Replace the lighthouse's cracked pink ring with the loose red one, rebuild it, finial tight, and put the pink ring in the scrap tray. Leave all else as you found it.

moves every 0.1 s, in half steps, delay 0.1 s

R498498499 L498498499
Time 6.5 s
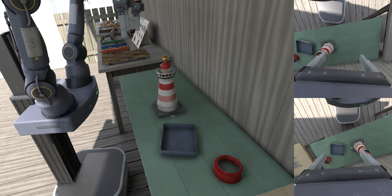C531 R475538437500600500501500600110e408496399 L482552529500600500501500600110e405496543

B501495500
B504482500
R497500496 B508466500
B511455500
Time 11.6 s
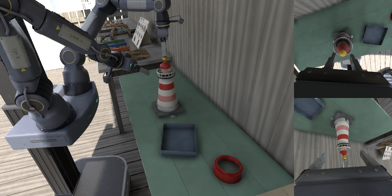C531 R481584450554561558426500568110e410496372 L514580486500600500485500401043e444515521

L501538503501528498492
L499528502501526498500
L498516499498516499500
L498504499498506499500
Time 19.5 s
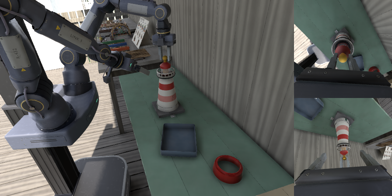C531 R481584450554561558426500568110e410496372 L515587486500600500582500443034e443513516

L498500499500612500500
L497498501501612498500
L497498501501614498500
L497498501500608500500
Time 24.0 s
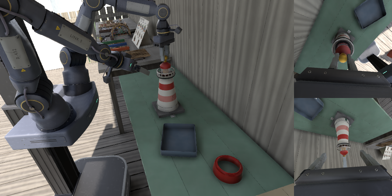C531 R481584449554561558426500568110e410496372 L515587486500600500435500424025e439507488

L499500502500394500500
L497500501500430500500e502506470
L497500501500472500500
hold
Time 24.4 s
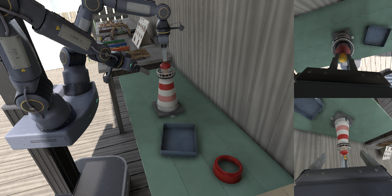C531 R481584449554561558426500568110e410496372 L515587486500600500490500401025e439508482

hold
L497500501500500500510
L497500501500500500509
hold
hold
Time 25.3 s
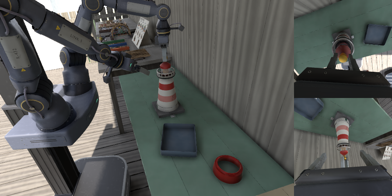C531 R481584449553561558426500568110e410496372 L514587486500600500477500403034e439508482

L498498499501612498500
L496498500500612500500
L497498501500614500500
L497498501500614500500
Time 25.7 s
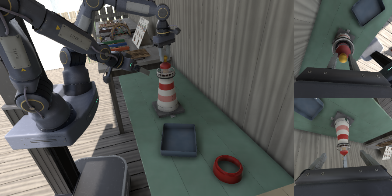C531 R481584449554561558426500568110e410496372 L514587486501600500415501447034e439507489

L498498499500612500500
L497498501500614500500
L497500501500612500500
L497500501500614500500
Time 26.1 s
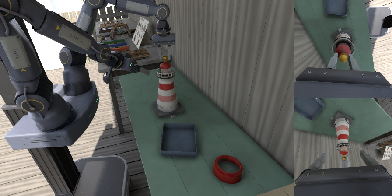C531 R481584449553561558426500568110e410496372 L515587486501600500404501526034e439507495

L498498499500612500500
L499498502501614498500
L497498501501616498500
L497498501502614501500
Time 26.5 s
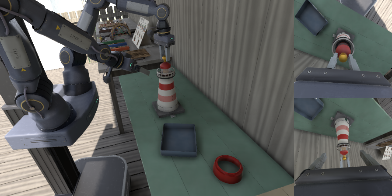C531 R481584449553561558426500568110e410496372 L515587486501600500454501589034e440507501

L498498499502614501500
L500500500500614500500
L497500501500614500500
L497498501500612500500
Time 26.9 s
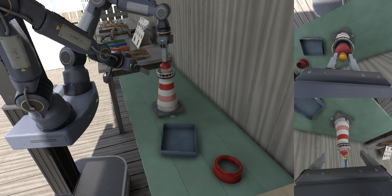C531 R481584449553561558426500568110e410496372 L515587486500600500534500594034e441509506

L496498498501614498500
L498498499501614498500
L497498501500612500500
L497498501500614500500
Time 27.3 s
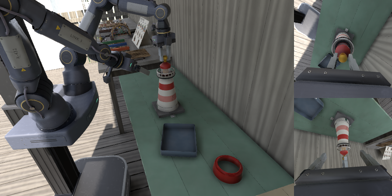C531 R481584449553561558426500568110e410496372 L515587486501600500591499541034e442510511

L498500499500614500500
L498500499500612500500
L498498499501612498500
L497498501501614498500
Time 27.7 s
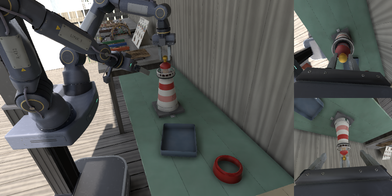C531 R481584449553561558426500568110e410496372 L515587486500600500592500461034e443512515

L497498501500614500500
L497500501500614500500
L498500499500616500500
L498498499501612498500
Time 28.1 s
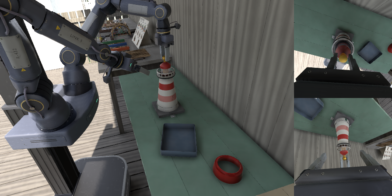C531 R481584449553561558426500568110e410496372 L515587486500600500534499406034e444515520

L498498499501604498500
L497498501500568500500
L498500499500528500500
hold
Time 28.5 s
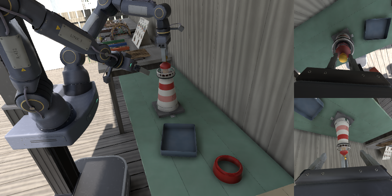C531 R481584450553561558426500568110e410496372 L514587486500600500466500406034e445517523

L498498499500498500466
hold
L497498501500500500500
hold
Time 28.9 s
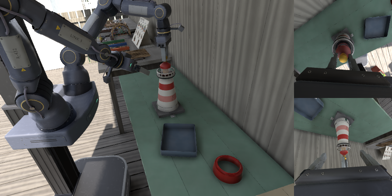C531 R481584450554561558426500568110e410496372 L515587486500600499464500407027e446517523

L497500501500492500500
L497500501500454500500
L497500501500414500500
L497500501500392500500
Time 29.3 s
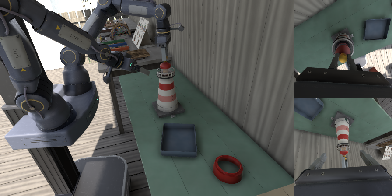C531 R481584449554561558426500568110e410496372 L515587486500600499477500403025e445517522

L497500501500386500500
L497500501500386500500
L497500501500386500500e498494486
L498500499500386500500
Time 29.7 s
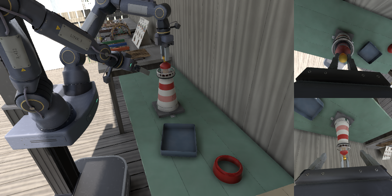C531 R481584449554561558426500568110e410496372 L515587486501600500552500415025e444514518

L498500499500388500500
L498500499498386499500
L498500499498386499500
L498500499498386499500
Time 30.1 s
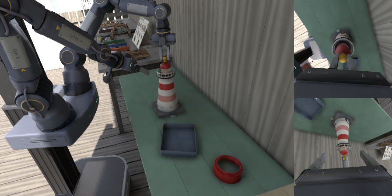C531 R481584450554561558426500568110e410496372 L514587486501600500598499481025e443512515

L500500500500386500500
L500500500500386500500
L500500500498386499500
L500500500498386499500
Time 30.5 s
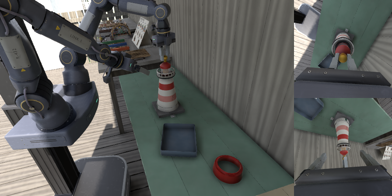C531 R481584449554561558426500568110e410496372 L514587486500600500581500558025e442510510

L500500500498388499500
L500500500500388500500
L500500500498388499500
L500500500498386499500
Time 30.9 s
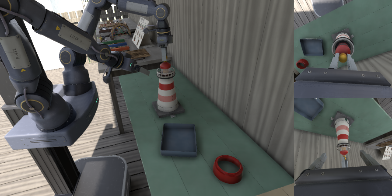C531 R481584449554561558426500568110e410496372 L514587486500600500514500599025e441508505

L502500501498386499500
L502500501498386499500
L502500501498386499500
L501500503500386500500
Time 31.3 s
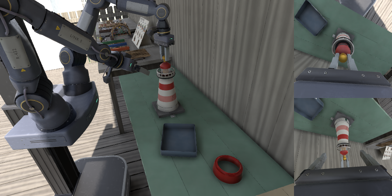C531 R481584449554561558426500568110e410496372 L514587486500600500437500578025e440507500

L501500503501384498500
L501500503501386498500
L499500502501386498500
L499500502501388498500
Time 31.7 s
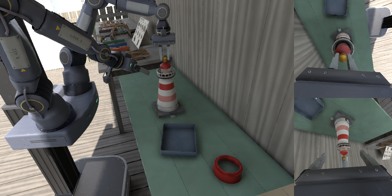C531 R481584449554561558426500568110e410496372 L514587486500600500400500506025e439507495

L499500502500386500500
L499500502500388500500
L499500502500388500500
L499500502500386500500
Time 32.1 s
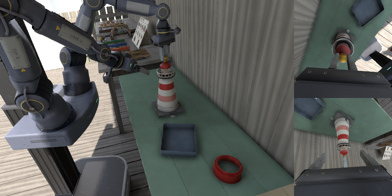C531 R481584449554561558426500568110e410496372 L515587486500600500427500432025e439507488

L499500502500394500500
L497500501500432500500e501506471
L497500501500474500500
hold
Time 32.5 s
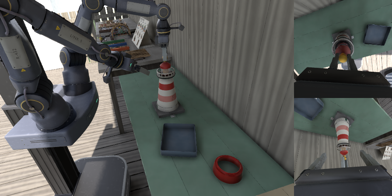C531 R481584449554561558426500568110e410496372 L515587486500600500488500401025e439508482

hold
L497500501500500500510
L497500501500500500509
hold
hold
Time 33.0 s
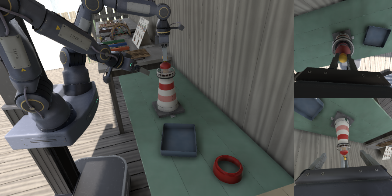C531 R481584449553561558426500568110e410496372 L515587486500600500490500400029e439508481

L497498501500508500500
L497498501500546500500
L499498502500588500500
L500498500500608500500
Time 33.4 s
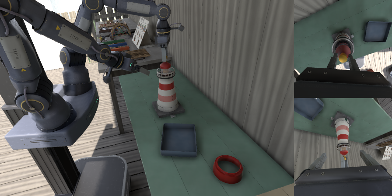C531 R481584449553561558426500568110e410496372 L514587486500600500469500405034e439508483

L498498499501614498500
L498498499501614498500
L497498501500612500500
L497498501500612500500
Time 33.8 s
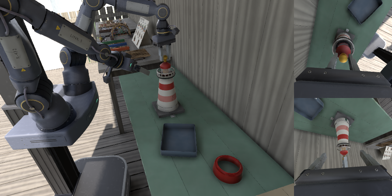C531 R481584449554561558426500568110e410496372 L515587486501600500409501458034e439507489

L497498501500612500500
L497498501500612500500
L497500501500616500500
L498500499500614500500
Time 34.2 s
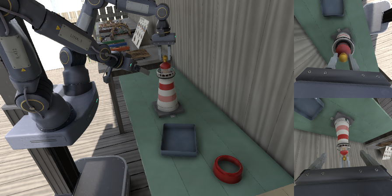C531 R481584449553561558426500568110e410496372 L515587486501600500407501537034e439507496

L498498499500612500500
L497498501500610500500
L497498501500612500500
L497500501501614498500
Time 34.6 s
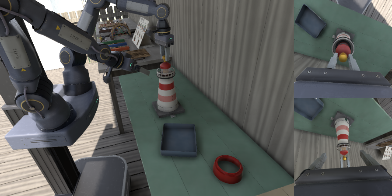C531 R481584449553561558426500568110e410496372 L515587486500600499464501593034e440507501

L498498499501612498500
L498498499503612499500
L498498499502612501500
L497500501500612500500
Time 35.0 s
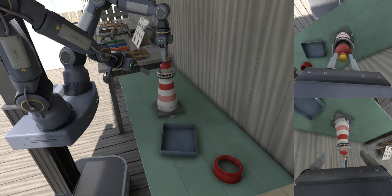C531 R481584449553561558426500568110e410496372 L515587486501600500542500591034e441508506

L497500501500616500500
L497498501500612500500
L498498499500614500500
L498498499501612498500
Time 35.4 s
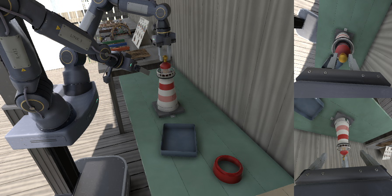C531 R481584449553561558426500568110e410496372 L515587486500600500595500531034e442510511

L497498501501614498500
L497498501500616500500
L497500501500614500500
L498500499501612498500
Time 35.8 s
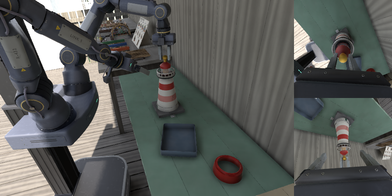C531 R481584449554561558426500568110e410496372 L515587486500600500587500451034e443512516

L498500499501612498500
L498498499502612501500
L497498501502614501500
L498498499500612500500
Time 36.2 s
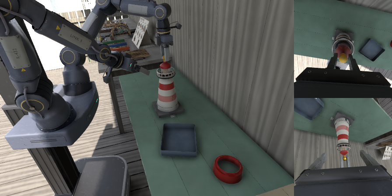C531 R481584450553561558426500568110e410496372 L515587486500600500525500403034e444515519

L497498501500608500500
L498498499500568500500
hold
hold
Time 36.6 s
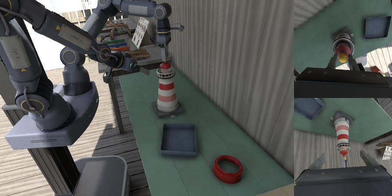C531 R481584450553561558426500568110e410496372 L515587486500600500464500407034e446517522

L497500501498500499466
hold
hold
L498498499
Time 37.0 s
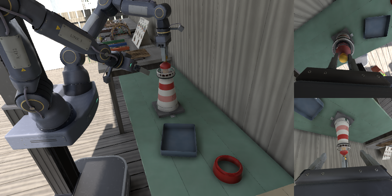C531 R481584450554561558426500568110e410496372 L514587486500600499464499407026e445517523

hold
hold
L499498502503492499500
L499498502503454499500
L499498502500412500500
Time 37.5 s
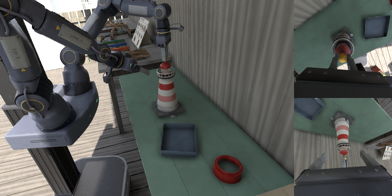C531 R481584449554561558426500568110e410496372 L514587486500600499466500406025e446517523

L499498502500390500500
L499498502500388500500
L499498502500384500500e497492485
L499498502500386500500
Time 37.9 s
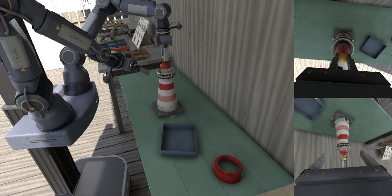C531 R481584449554561558426500568110e410496372 L514587486500600499535499406025e444515519

L499498502500384500500
L499498502500386500500
L499498502500386500500
L499498502500386500500
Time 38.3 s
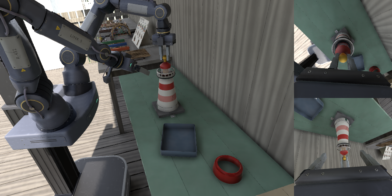C531 R481584449554561558426500568110e410496372 L514587486500600500592499460025e443513516

L499498502500386500500
L499498502500386500500
L499498502500386500500
L500498500500386500500
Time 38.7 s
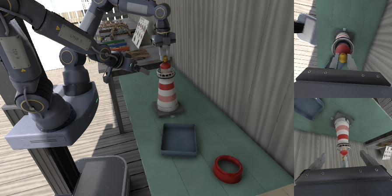C531 R481584449554561558426500568110e410496372 L514587486501600500592499540025e442510512

L500498500500384500500
L500498500498384499500
L499498502498386499500
L499498502498384499500
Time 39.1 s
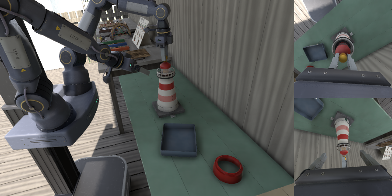C531 R481584449554561558426500568110e410496372 L514587486501600500534500594025e441509507

L499498502498384499500
L500498500498386499500
L500498500498386499500
L500498500498386499500
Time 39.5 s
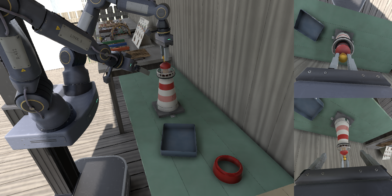C531 R481584449554561558426500568110e410496372 L514587486500600500454500589025e440508502

L499498502498384499500
L499498502498386499500
L499498502499384497500
L499498502501386498500
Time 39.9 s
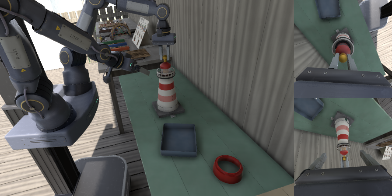C531 R481584449554561558426500568110e410496372 L514587486500600500404500527025e440507496

L499498502501388498500
L499498502501386498500
L499498502500386500500
L499498502500388500500
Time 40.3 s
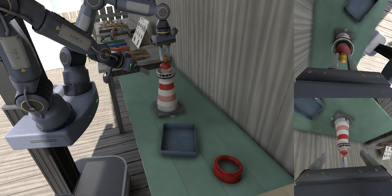C531 R481584449554561558426500568110e410496372 L514587486500600500415500448025e439507490

L497498501500386500500
L497498501501394498500
L497494501501432498500e499506466
L500490500500472500500
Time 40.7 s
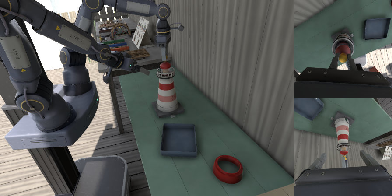C531 R481584449553561558426500568110e410496372 L514587486500600499477500403025e438507484

L500490500
hold
L497498501
hold
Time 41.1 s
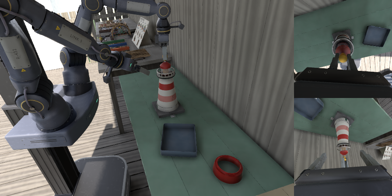C531 R481584449554561558426500568110e410496372 L515586486500600499489500401025e438508481

L497496501
L497486501
L496474503500506500500
L490460511500534500500
L478456525500566500500
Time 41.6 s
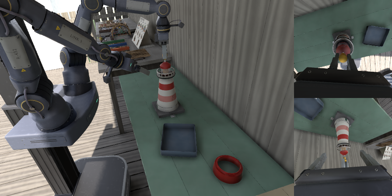C531 R481584449553561558426500568110e410496372 L515583486500600500488500401025e438507482

L459474553500582500500
L442496578500588500500
L435508588500586500500
L432512593500588500500
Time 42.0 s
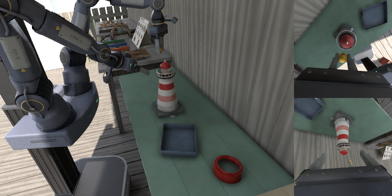C531 R481584449553561558426500568110e410496372 L507578496500600499439500421025e431501492

L434520590500586500500
L436530584502586501500
L443548576503586499500
L449566568501588498500
